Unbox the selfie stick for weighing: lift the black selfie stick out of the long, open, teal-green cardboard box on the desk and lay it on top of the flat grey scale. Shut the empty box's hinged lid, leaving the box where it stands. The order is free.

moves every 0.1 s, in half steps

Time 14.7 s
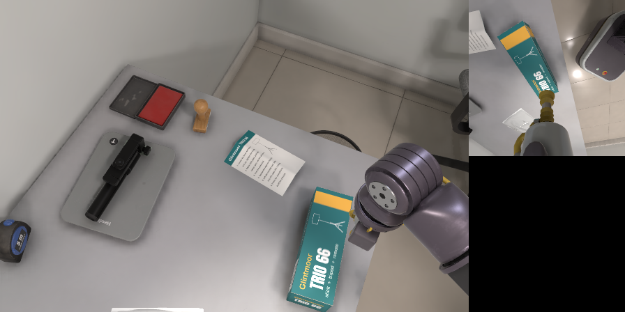C560 R548660305500600500587500450040e564615286

done
